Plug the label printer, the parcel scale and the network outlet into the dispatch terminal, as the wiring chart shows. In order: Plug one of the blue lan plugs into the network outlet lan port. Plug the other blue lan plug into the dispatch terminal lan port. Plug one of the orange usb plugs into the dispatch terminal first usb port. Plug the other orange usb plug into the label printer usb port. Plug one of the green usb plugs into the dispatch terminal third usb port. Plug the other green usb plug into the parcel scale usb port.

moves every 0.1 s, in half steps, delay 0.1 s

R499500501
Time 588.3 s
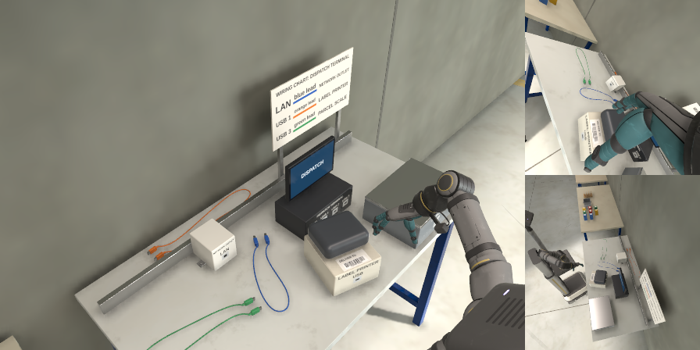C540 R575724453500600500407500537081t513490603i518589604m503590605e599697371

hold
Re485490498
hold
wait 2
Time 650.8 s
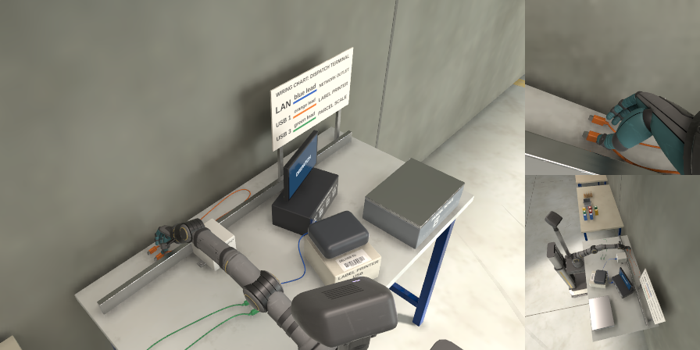C540 R400794511459591494451484585028t512519605i517559605m503560605e489756436

hold
hold
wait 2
R501498499
R500498497
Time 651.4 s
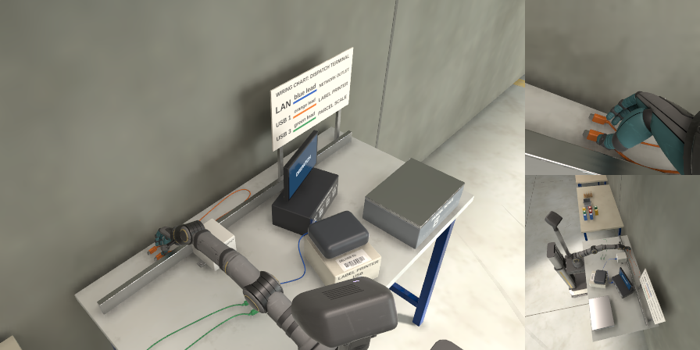C540 R400794511459591494451483585028t512519605i517559605m503560605e489756436

hold
hold
hold
R501498501
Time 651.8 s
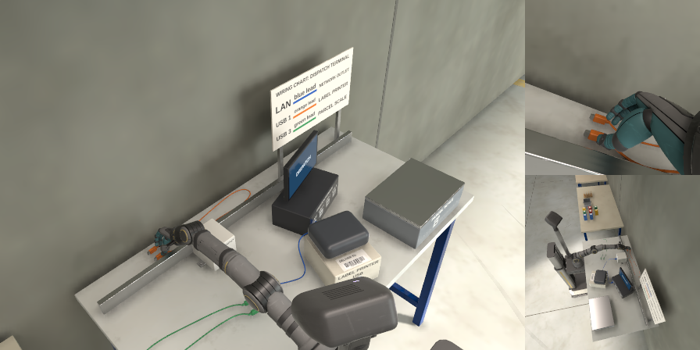C540 R400794510459591494451483585028t512519605i517559605m503560605e489756436

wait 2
R496510498500502500500t500507500i500495500m500495500
R490522495
R487534495t500507500i500494500m500495500
R492538497500502500500t500506500i500494500m500495500
R496534498t500505500i500494500m500495500
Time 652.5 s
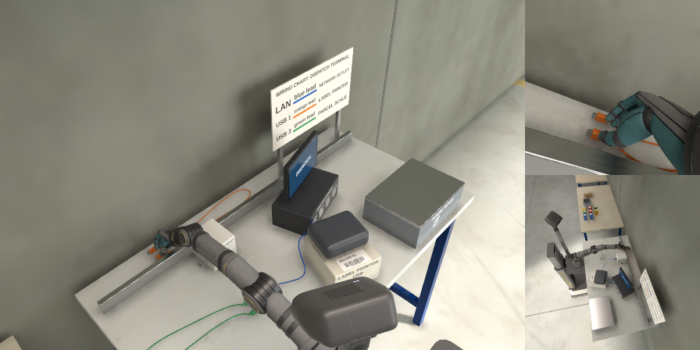C540 R399797510459591494451483586017t513525605i517554605m503555605e488757436

R497524500t500506500i500494500m500495500
R500516500t500506500i500494500m500494500
R500508500t500502499i500498499m500499499
Rt501510496i500494497m501497498
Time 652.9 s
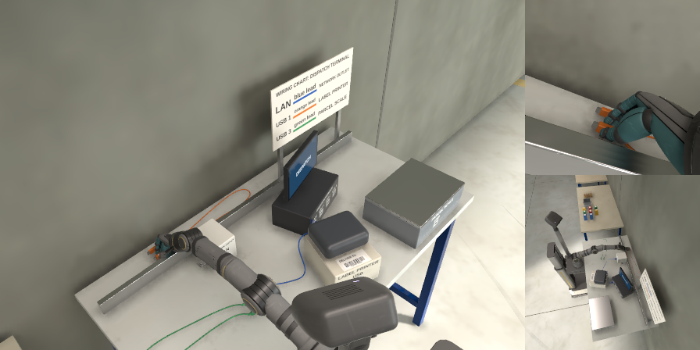C540 R398801510458591495452483586007t513530606i518549606m503550606e487759435

Rt502517493i499489495m501495497
Rt502521491i499486494m501493497
Rm500493497
Rt502519492
